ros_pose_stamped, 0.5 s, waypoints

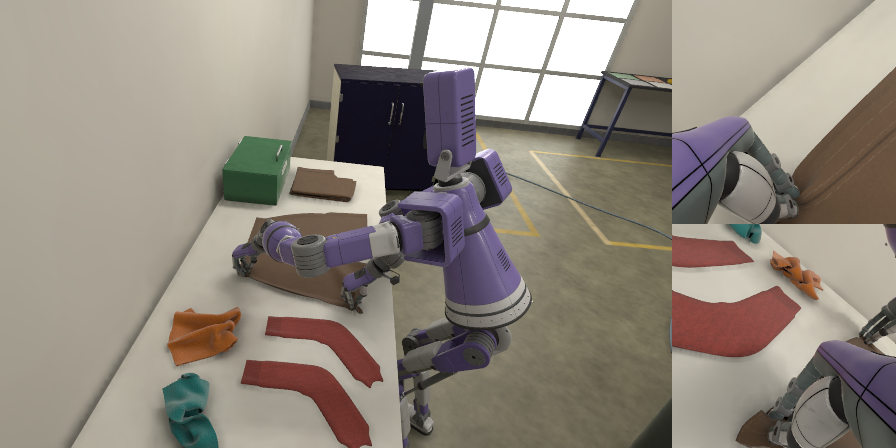R 232 225 17, 0 0 -100, 73 69 0, 0, tips 14 35 124, 22 49 125, 2 50 125, -13 47 121. L 616 336 17, 0 0 -100, -92 -39 0, 0, tips 14 -37 125, 21 -48 125, 6 -48 125, -12 -47 122. Base. Camera -266 1133 991, 46 -70 -54, -80 -59 9
right_pose: {position: {x: 0.2321, y: 0.2248, z: 0.0166}, orientation: {x: 0.395, y: 0.919, z: 0.000, w: 0.002}}
right_gripper: {position: 0.0000}
right_thumb: {thumb_x: 0.0145, thumb_y: 0.0347, thumb_z: 0.1244}
right_index: {index_x: 0.0216, index_y: 0.0489, index_z: 0.1252}
right_middle: {middle_x: 0.0016, middle_y: 0.0500, middle_z: 0.1250}
right_ring: {ring_x: -0.0125, ring_y: 0.0471, ring_z: 0.1213}
left_pose: {position: {x: 0.6155, y: 0.3357, z: 0.0165}, orientation: {x: -0.834, y: 0.552, z: -0.001, w: 0.000}}
left_gripper: {position: 0.0000}
left_thumb: {thumb_x: 0.0136, thumb_y: -0.0372, thumb_z: 0.1248}
left_index: {index_x: 0.0213, index_y: -0.0484, index_z: 0.1251}
left_middle: {middle_x: 0.0055, middle_y: -0.0483, middle_z: 0.1246}
left_ring: {ring_x: -0.0124, ring_y: -0.0473, ring_z: 0.1219}
base: {forward: 0.0000, left: 0.0000, turn_left: 0.000}

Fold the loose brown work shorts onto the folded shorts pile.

right_pose: {position: {x: 0.2361, y: 0.2255, z: 0.0296}, orientation: {x: 0.395, y: 0.919, z: -0.001, w: 0.001}}
right_thumb: {thumb_x: 0.0194, thumb_y: 0.0726, thumb_z: 0.1054}
right_index: {index_x: 0.0185, index_y: 0.0261, index_z: 0.1135}
right_middle: {middle_x: 0.0045, middle_y: 0.0398, middle_z: 0.1190}
right_ring: {ring_x: -0.0124, ring_y: 0.0468, ring_z: 0.1211}
left_pose: {position: {x: 0.6135, y: 0.3337, z: 0.0234}, orientation: {x: -0.834, y: 0.552, z: 0.000, w: 0.001}}
left_thumb: {thumb_x: 0.0204, thumb_y: -0.0754, thumb_z: 0.1045}
left_index: {index_x: 0.0184, index_y: -0.0272, index_z: 0.1139}
left_middle: {middle_x: 0.0048, middle_y: -0.0386, middle_z: 0.1189}
left_ring: {ring_x: -0.0124, ring_y: -0.0472, ring_z: 0.1219}
base: {forward: -0.0001, left: -0.0001, turn_left: 0.000}
